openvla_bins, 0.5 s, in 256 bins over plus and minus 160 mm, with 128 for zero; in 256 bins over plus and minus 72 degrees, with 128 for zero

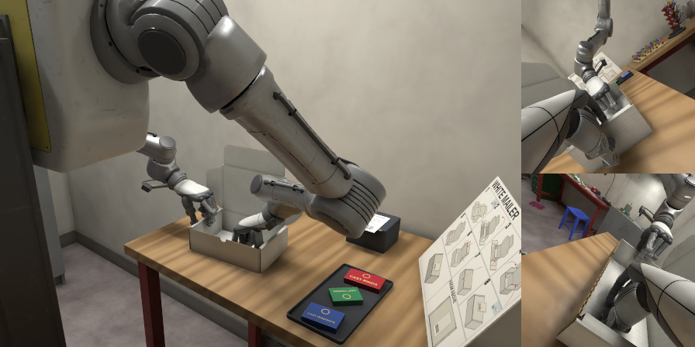R -35 233 1165, -3 94 35, -87 -20 46, 4, tips 17 35 118, 20 62 120, 7 48 68, -11 47 61. L -162 154 1238, 30 94 16, -81 17 57, 9, tips 17 -32 122, 18 -69 124, 7 -47 79, -11 -43 71. Base. Camera 618, 1 -94 -34

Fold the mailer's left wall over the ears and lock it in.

129 117 126 128 129 127 6 128 128 128 128 128 128 128 128 128 128 128 128 128 128 128 128 128 128 22 128 128 128 128 128 128 128 128 128 128 128 128 128 128 128
